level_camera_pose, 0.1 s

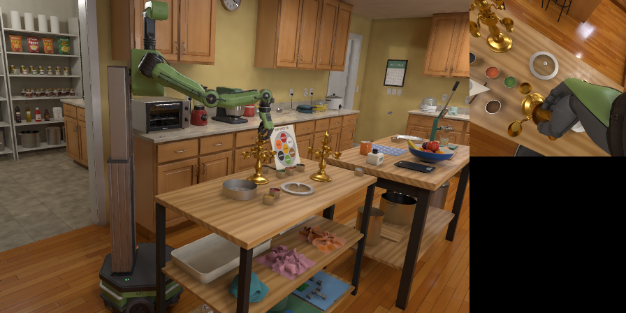R 169 370 1852, -36 83 42, 56 55 -61, 27, tips 17 24 124, 24 64 125, 6 67 125, -10 43 56. Base. Camera 640, 1 26 97, 100 -5 0
R542592713464583542556555439027t500500500i500500500m500500500r500500500 B500500500

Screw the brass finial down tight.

R541592713479582553531557424012t499508499i499493498m499491497
